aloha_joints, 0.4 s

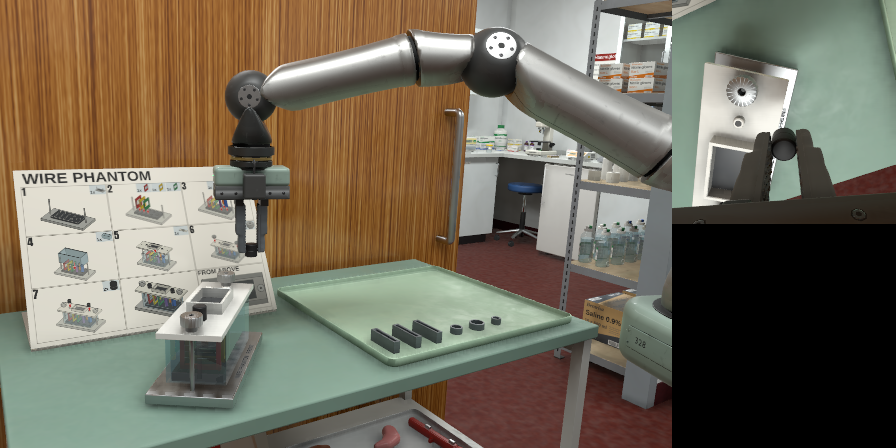R joints 34 57 31 54 -26 75 78, 678 -239 1035, -1 0 -100, -100 -6 1, 18. Torso joints 589. Base. Camera 739 643 1242, -21 -96 -19, -98 21 4
[0.594, 0.991, 0.541, 0.950, -0.461, 1.310, 1.370, 0.16, 0.589, 0.000, 0.000, 0.000]

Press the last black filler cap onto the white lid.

[0.467, 1.173, 0.509, 0.589, -0.472, 1.444, 1.325, 0.00, 0.589, 0.000, 0.000, 0.000]
